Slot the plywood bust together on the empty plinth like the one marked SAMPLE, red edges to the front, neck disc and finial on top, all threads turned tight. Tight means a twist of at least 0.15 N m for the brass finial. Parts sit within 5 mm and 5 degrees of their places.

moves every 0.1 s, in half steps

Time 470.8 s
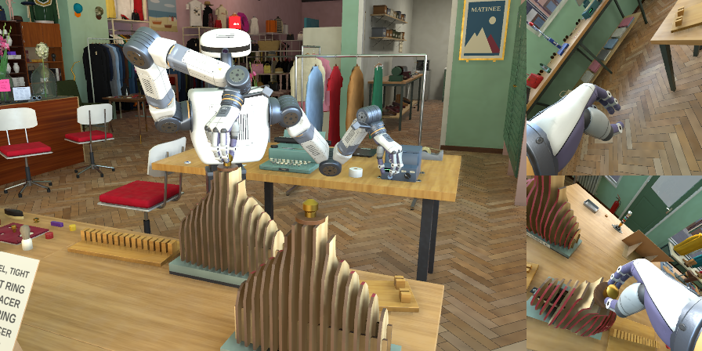C515 R473576563501600500445501417022t515528624i524565625m506565625r490543556l478542551e409503614 L612615662501600500436500577023t515472624i523434626m506434625r490460566l478461560e571622734

R502500502500616502500e578560450
R498502498502616502500
R498502500502616502500t503521493i498489497m499490496e588530488
R500500502502606502500
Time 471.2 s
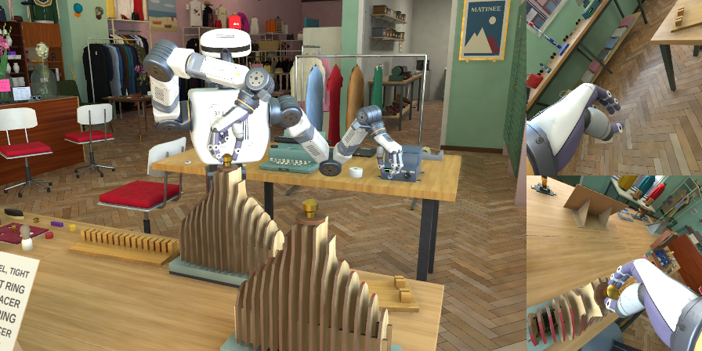C515 R473576563501600500402501482022t515528624i524565625m506565625r490543556l478542551e425513607 L612614662501600500436500577023t515472624i523434626m506434625r490460566l478461560e571622734

R502500502502586502500t503522493m500489496
R500500500502558502500i498488496
R498500500500530500500
hold
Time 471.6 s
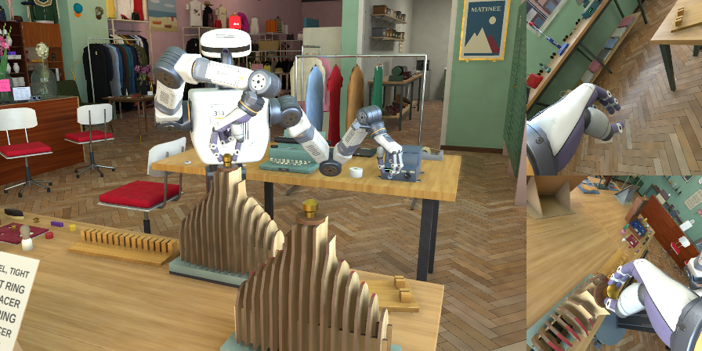C515 R473576563501600500401501517022t515528624i524565625m507565625r490543556l478542551e432518605 L612615661500600500436500577023t515472624i523434626m506434625r490460566l478461560e571622734

R500500502500500500500
hold
Rt502519494i499490497m499491496
Rt501508498i499496499m500496499
Rt500499500i500501500m500501500
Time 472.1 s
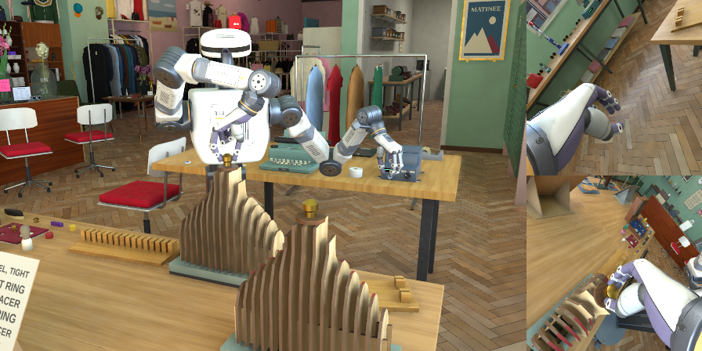C515 R473576563500600500401500516023t515527624i524565625m506565625r490543556l478542551e432518605 L612615662500600500436500577023t515472624i523434626m506434625r490460566l478461560e571622734

Rt500497500i500503500m500503500
Rt500496500i500505500m500505500
Rt500493500i500508500m500508500r500500503l500498503
Rr500499503l500499503
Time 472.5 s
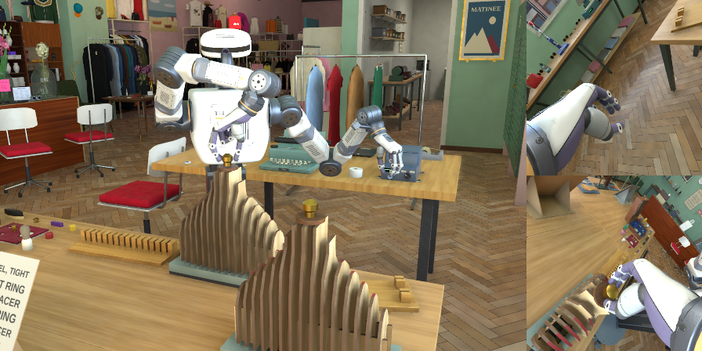C515 R473576563500600500401500516033t515523624i524571625m506571625r490543556l478542551e432518605 L612615662500600500436500577023t515472624i523434626m506434625r490460566l478461560e571622734

Rt500497500i500503500r500498507l501498506
Rm500501500r500499504l500500504
Rr500499503l500500503
R500498498r500500502l500500502
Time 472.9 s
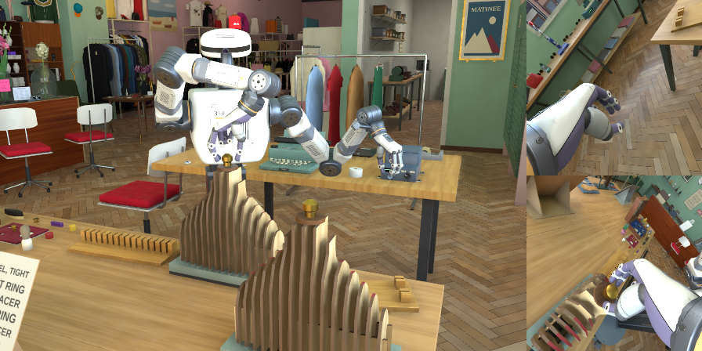C515 R473576563500600500401500516040t515520624i524574625m506574625r490541562l478540557e432518605 L612615662500600500436500577023t515472624i523434626m506434625r490460566l478461560e571622734

R500498498500480502500e498488508
R500500500500456502500r500500502
R500500502500424500500r500500502l501500501
R500498502500402498500e442462514
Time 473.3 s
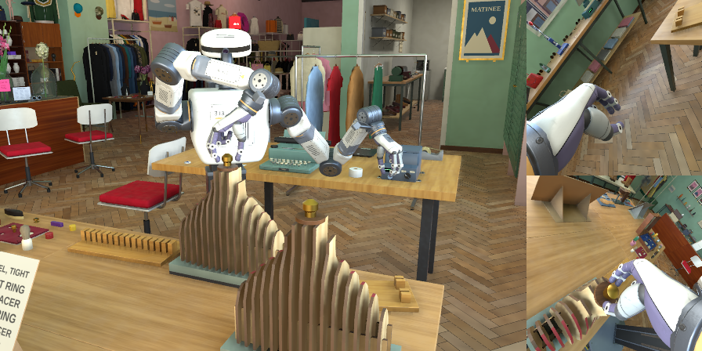C515 R473576563500600500401500488040t515520624i524574625m506574625r490541565l478540558e429514607 L612615662500600500436500577023t515472624i523434626m506434625r490460566l478461560e571622734

R498498500500390500500r500500502l500499501
R498500500500388500500l500499501
R500500500500386500500e402484508
R500500500500386500500
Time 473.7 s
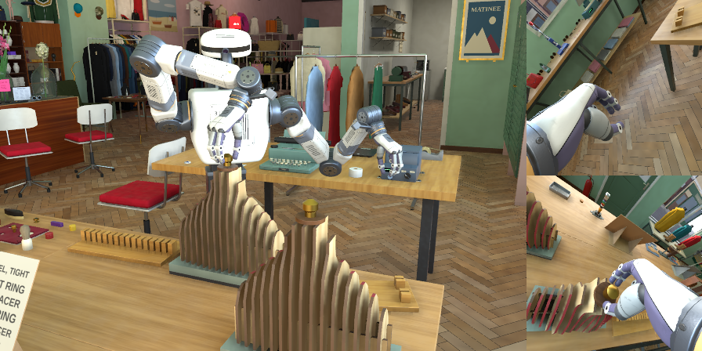C515 R473576563499600500438500422040t515520624i524574625m506575625r490540566l479539560e412509609 L612615662500600500436500577023t515472624i523434626m506434625r490460566l478461560e571622734

R500498502500386498500e390510504
R500500500500386498500
R498500500500388498500
R498502500500388498500e398558494
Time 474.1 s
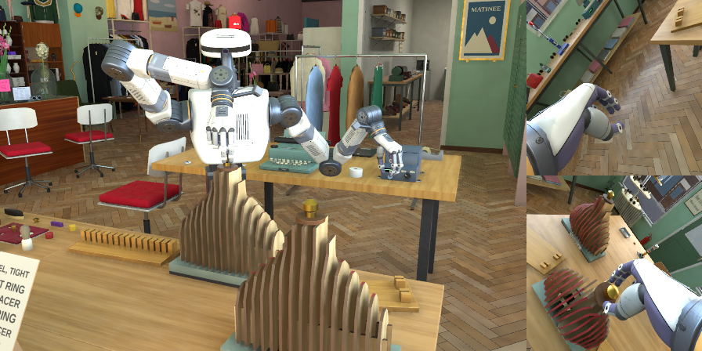C515 R473576563499600500512500401040t515520624i524574625m506574625r490540566l479539560e390514609 L612614662500600500436500577023t515472624i523434626m506434625r490460566l478461560e571622734

R498502498500392498500
R500500498500400498500
R500500498502404498500
R500502496502402500500e472596468
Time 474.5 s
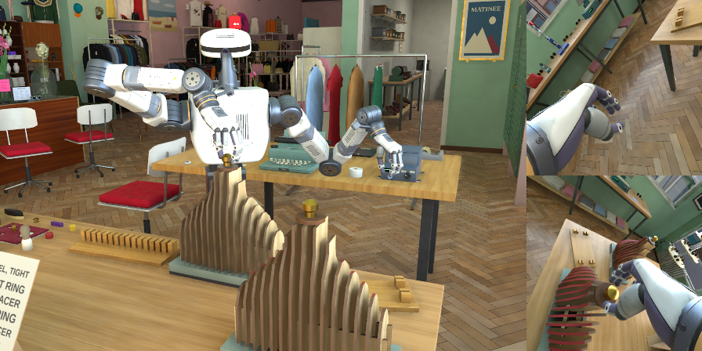C515 R473576563500600499575500434040t515520624i524574625m506574625r490540566l479539560e376527607 L612614662500600500436500577023t515472624i523434626m506434625r490460566l478461560e571622734

R498502496502402500500
R498504496502398500500
R500500498502398498500
R502502500502392500500
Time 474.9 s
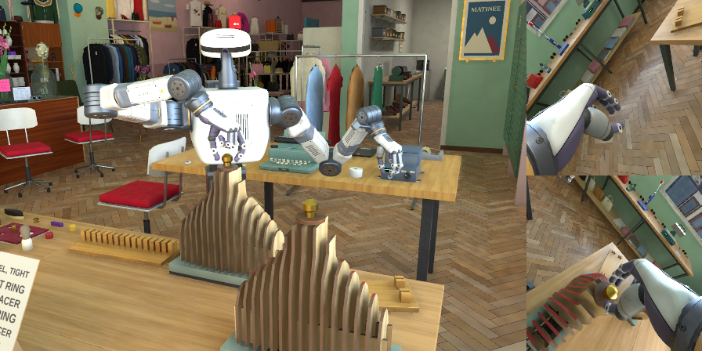C515 R473576563500600500600500498040t515520624i524574625m506574625r490540566l479539560e378543599 L612614662500600500436500577023t515472624i523434626m506434625r490460566l478461560e571622734

R502502500500388500500e580532464
R502502500500384500500
R502500500500384500500e614504472
R502500500500384502500
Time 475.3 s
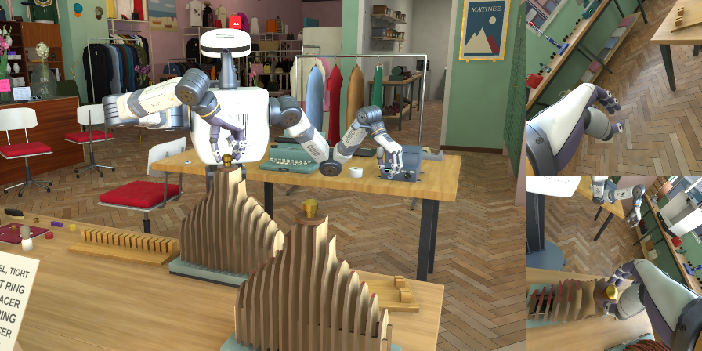C515 R473576563501600500572499569040t515520624i524574625m506574625r490540566l479539560e397548593 L612615662501600500436500577023t515472624i523434626m506434625r490460566l478461560e571622734

R502500502500388502500e622484492
R502502502500410502500e598458504
R500500502500438502500e568426518
R498498500500456504500e558418528
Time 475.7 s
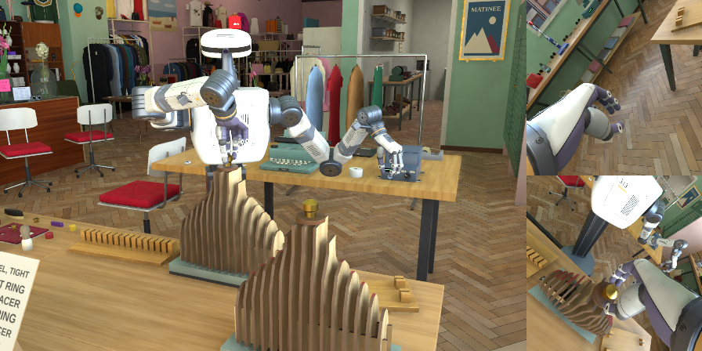C515 R473577563501600501518499598040t515520624i524574625m506575625r490540566l479539560e416540593 L612615661500600500436500577023t515472624i523434626m506434625r490460566l478461560e571622734

R496496500498474502500e540444518
hold
R498502498500498500500
R498502498
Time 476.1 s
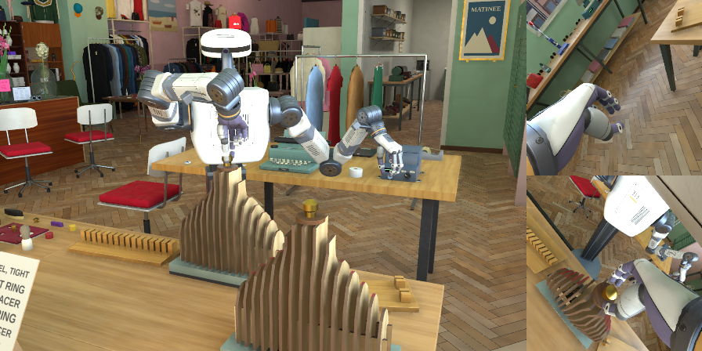C515 R473576563501600500506500600040t515520624i524574625m506574625r490540566l479539560e420533595 L612615662500600500436500577023t515472624i523434626m506434625r490460566l478461560e571622734

hold
Rt500510500i500490500m500490500
Rt500507499i499496499m500497499r500500499l500500499
Rt500501500i500497500m500498500l501500500
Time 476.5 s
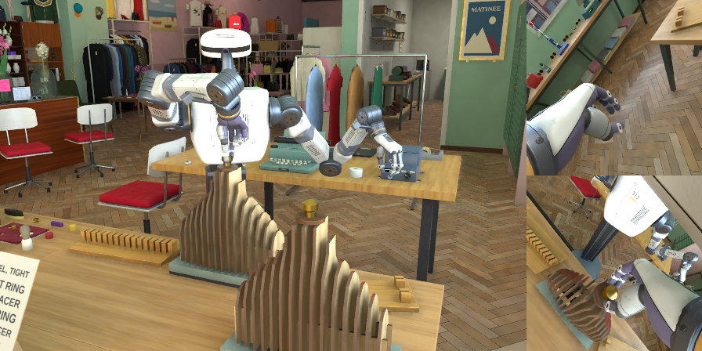C515 R473576563500600501506499600028t515526624i524568625m506569625r490540566l479539560e421533595 L612615662500600500436500577023t515472624i523434626m506434625r490460566l478461560e571622734

Ri500496500m500495500
Ri500497501m500496501
Ri500495500m500495500
Rt500510499i499496499m500497499l500500499
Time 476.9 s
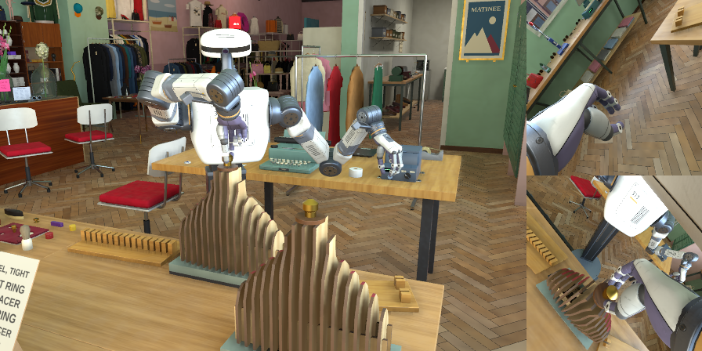C515 R473576563500600501506499600028t515523624i524565626m506566625r490540566l479539559e421533595 L612615662500600500436500577023t515472624i523434626m506434625r490460566l478461560e571622734

Rt502524493i499489496m499490495r500500497l500500498
Rt504536486i498484493m499485492l500500497
Rt504535485i498483493m499484492r500500497
R500500500500510500500t504535485i497481493m500483492r500500497l501500497
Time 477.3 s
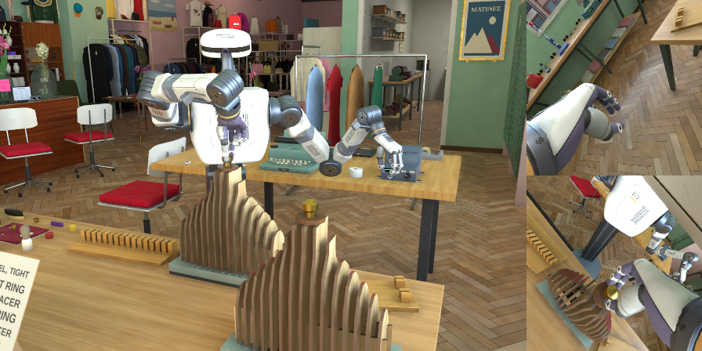C515 R473576563500600501506499600021t515528623i524564625m506564624r490540563l479539557e421533595 L612615662500600500436500577023t515472624i523434626m506434625r490460566l478461560e571622734

R500500500500534500500
R500500500500562500500t504532487m499484493r500500497l501501498e432504496
R498500500500590500500t503529489i497485495m499486495r500500497l500500498e398514496
R498500500500608500500t503524492i497487496m499489496l500500498e376528500
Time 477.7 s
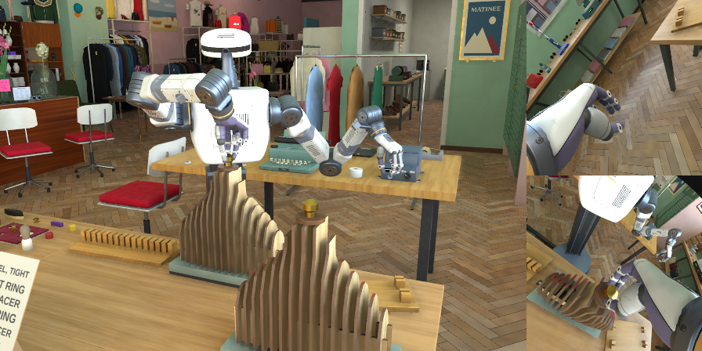C515 R473576563500600500543500591021t515528624i524564625m506564624r491540559l479540554e409534595 L612615662500600500436500577023t515472624i523434626m506434625r490460566l478461560e571622734

R498500500500616498500t503521493i498489497r499501497l500500498
R500500500500616498500t503518495i498490497m500491497
R500500502500616498500t502516496l500501499
R500500502500614500500t502515496i498490497m500492497r500501499e416454548
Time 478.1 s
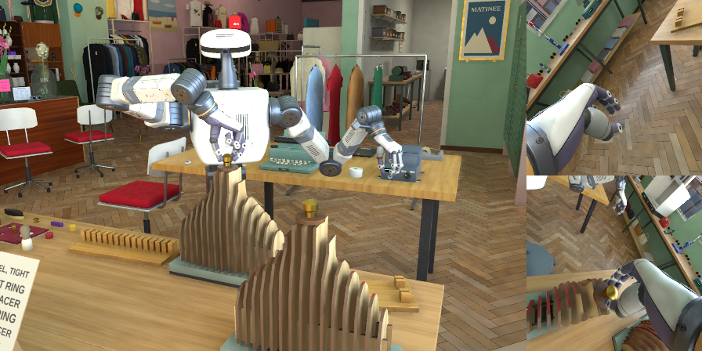C515 R473576563500600500594500533022t515527624i524564625m506564625r490541557l479540552e386535599 L612614662500600500436500577023t515472624i523434626m506434625r490460566l478461560e571623734

R500500500498612498500l500501499
R500500500498608498500t502519495r500502499e466416558
R502500502498600498500t503523493i498488496m500490496l500501499
R502500502500594500500t503525492i498487496m500489496e528390562
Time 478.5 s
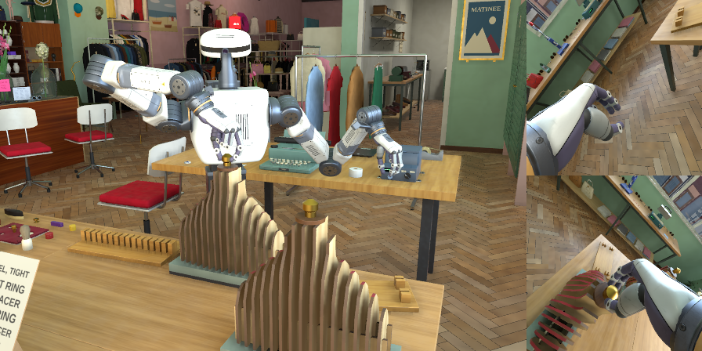C515 R473576563500600500592500460022t515527624i524564625m506564625r490543556l478541551e378520610 L612614662500600500436500577023t515472624i523434626m506434625r490460566l478461560e571622734

R502500502500594500500
R502502500500592502500
R500502500498594502500e614394576
R498502500498602502500t505522493i498489496m499490496e618422560
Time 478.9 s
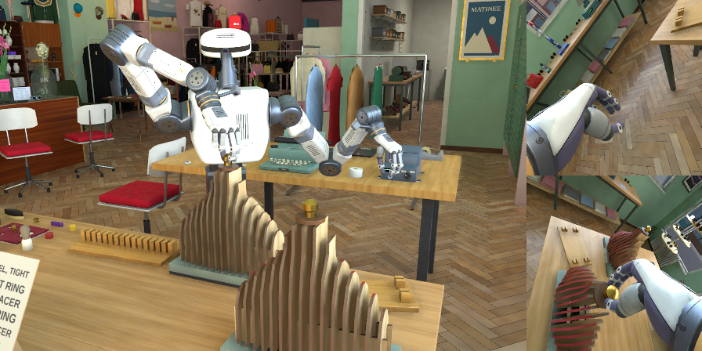C515 R473576563500600501550500413022t514527624i524563625m507564625r490543556l478541551e393498623 L612615662501600500436500577023t515472624i523434626m506434625r490460566l478461560e571622734

R498502500498610502500t505520494i498490497e598464524
R500502498500612502500m499491497e576504480
R500502496500614502500t504519495i498490497e566532452
R500502496500616502500m500492497e562552436
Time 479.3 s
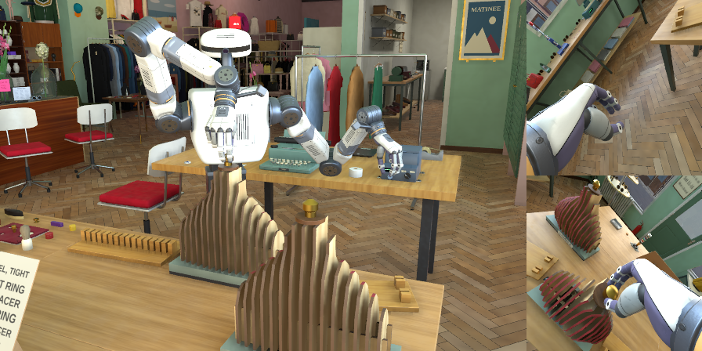C515 R473576563501600500477500403022t515526624i524564625m506564625r490543556l478541551e409496622 L612614662501600500436500577023t515472624i523434626m506434625r490460566l478461560e571622734

R500502500500618502500e560570426
R502502500500616502500t503518495i498490497m500493497e558580426
R500502500502616502500
R498502500502616502500t502517495i498491497
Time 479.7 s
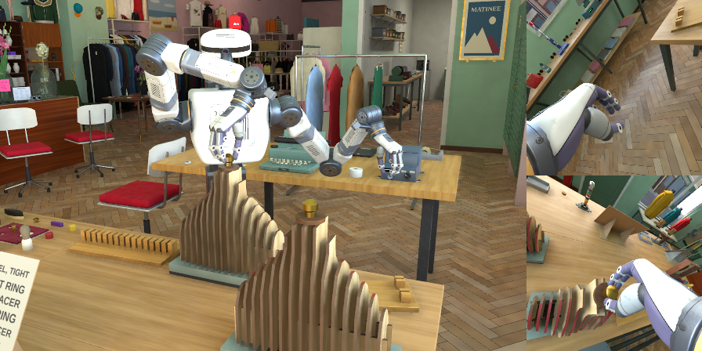C515 R473576563501600500414501449022t516526624i524564625m506564625r490543556l478541551e421509609 L612614662500600500436500577023t515472624i523434626m506434625r490460566l478461560e571622734

R500502502502610502500t502518495e576538486
R502502502502592502500
R500502500502566502500t502520494i498489497m500492497
R500502500500534502500t502522493i498488496m500491496
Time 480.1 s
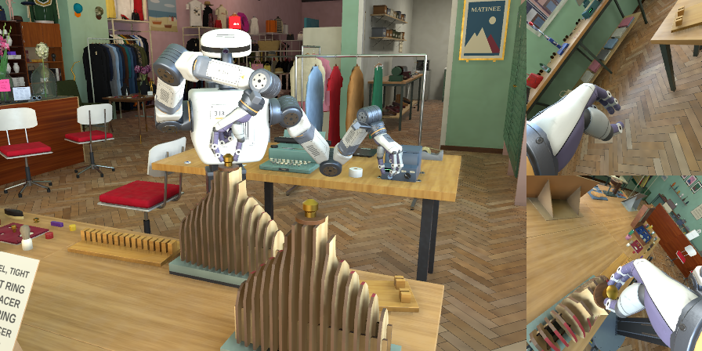C515 R473576563500600500401500511022t516527624i523564625m506564625r490543556l478541551e432516606 L612615662500600500436500577023t515472624i523434626m506434625r490460566l478461560e571622734

R498500500500512500500
R500500502t503522493
hold
Rm500491497
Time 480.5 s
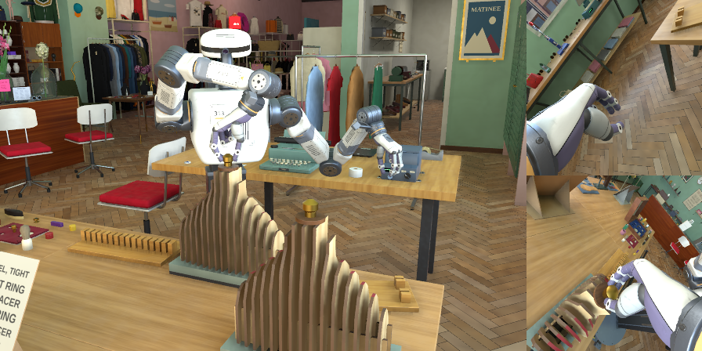C515 R473576563500600500401500517022t515527624i523564625m506564625r490543556l478541551e433517606 L612615662500600500436500577023t515472624i523434626m506434625r490460566l478461560e571622734

Rt501510498i499494499m500496499
Rt500499500i500501500m500501500
Rt500498500i500502500m500502500
Rt500496500i500504500m500504500
Rt500493500i500508500m500509500r500499502l500499502
Ri500508500r500499504l500499503
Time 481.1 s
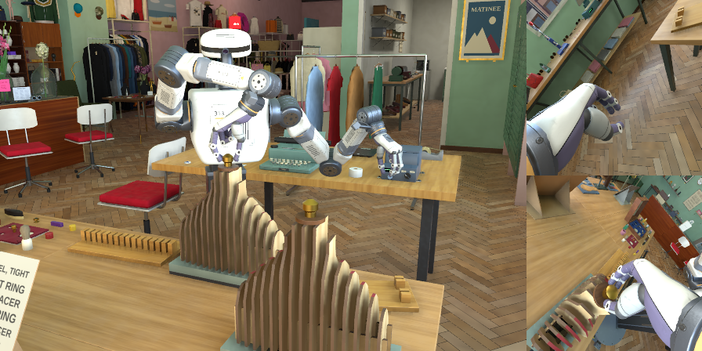C515 R473576563500600500401500516032t515522624i524569625m506569625r490543556l478541551e433517606 L612615662500600500436500577023t515472624i523434626m506434625r490460566l478461560e571623734

Rt500497500i500505500r500497505l501498506
Rr500499506l500500504
Rt500501500l500500502
Rr500501503l500500502
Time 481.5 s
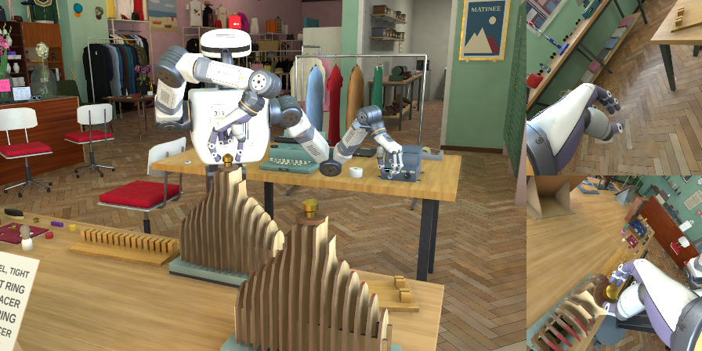C515 R473576563500600500401500516040t515519624i524574625m506574625r490541563l478540556e433517606 L612615662500600500436500577023t515472624i523434626m506434625r490460566l478461560e571622734

R502500500500486500500r500500502
R502500500500462500500r500500502
R500500500500432500500l500500502e470466514
R498498500500406500500r500499501
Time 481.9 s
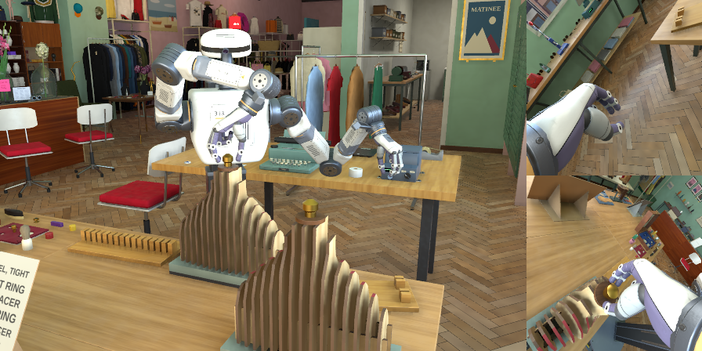C515 R473577563500600500400500492040t515520624i524574625m506574625r490541565l478540558e430514607 L612615661500600500436500577023t515472624i523434626m506434625r490460566l478461560e571622734

R498498502500392500500l501500501
R500500502500386500500
R500500500500386500500e396498496
R500500500500386498500
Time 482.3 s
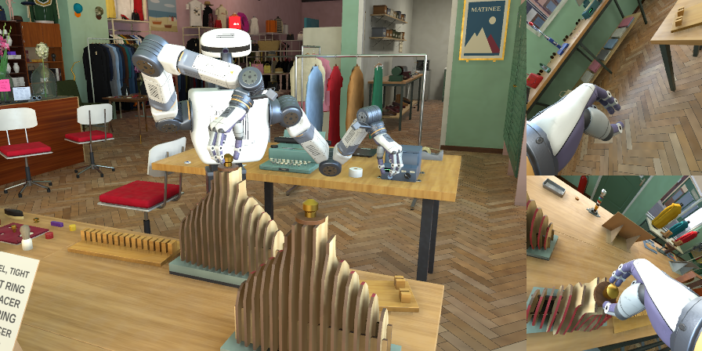C515 R473576563499600500434500425040t515520624i524574625m506574625r490540566l479540559e414509609 L612615662500600500436500577023t515472624i523434626m506434625r490460566l478461560e571622734

R500500500500386498500
R498500500500388498500e386528500
R498500500500386500500
R500500500500386498500e396552498
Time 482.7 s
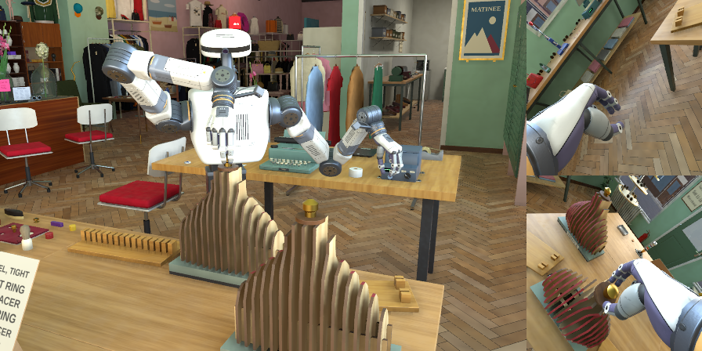C515 R473576563499600500508500400040t515520624i524574625m506574625r490540566l479540559e391515608 L612615662500600500436500577023t515472624i523434626m506434625r490460566l478461560e571623734

R500502500500390498500
R498500498500396498500
R498502498500400498500
R500500496502404498500e470590474
